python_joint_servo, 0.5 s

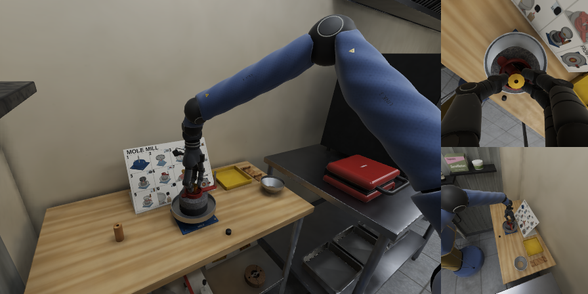R joints 132 5 -142 92 -42 40 -137, 830 -11 171, 0 -1 -100, 67 -75 1, 24, tips 0 -23 176, 15 23 177, -15 25 178. Torso joints 623. Base. Camera 146 287 666, 78 -49 -39, -51 -86 5
arm.servo_j([2.300, 0.088, -2.476, 1.610, -0.737, 0.694, -2.391])
arm.gripper.move(0.024)
arm.move_thumb(0.000, -0.023, 0.176)
arm.move_index(0.015, 0.023, 0.177)
arm.move_middle(-0.015, 0.025, 0.178)
torso.move(0.623)
base.move(0.000, 0.000, 0.000)

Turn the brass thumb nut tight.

arm.servo_j([2.198, 0.176, -2.285, 1.568, -0.996, 0.626, -1.456])
arm.gripper.move(0.009)
arm.move_thumb(0.000, -0.012, 0.172)
arm.move_index(0.015, 0.016, 0.175)
arm.move_middle(-0.015, 0.014, 0.175)
